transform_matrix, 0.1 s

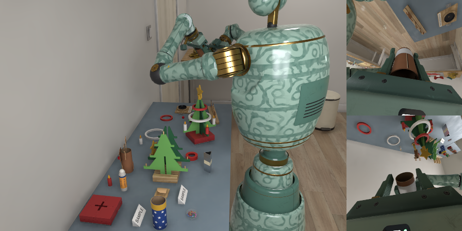R 438 14 1107, 0 81 -59, -100 0 0, 61. L 438 40 1139, -1 -58 -81, 100 0 -1, 49. Base. Camera -735 1032 1484, 76 -51 -40, -57 -82 -4
right matrix: -0.003 -1.000 -0.001 0.438 -0.588 0.001 0.809 0.014 -0.809 0.003 -0.588 1.107; gripper: 0.061
left matrix: -0.003 1.000 -0.006 0.438 0.815 -0.001 -0.580 0.040 -0.580 -0.006 -0.815 1.139; gripper: 0.049
base: 0.000 0.000 0.000

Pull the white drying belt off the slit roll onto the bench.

right matrix: -0.003 -1.000 0.003 0.438 -0.588 0.004 0.809 0.015 -0.809 0.001 -0.588 1.105
left matrix: -0.003 1.000 -0.006 0.438 0.814 -0.001 -0.580 0.039 -0.580 -0.006 -0.814 1.139; gripper: 0.047
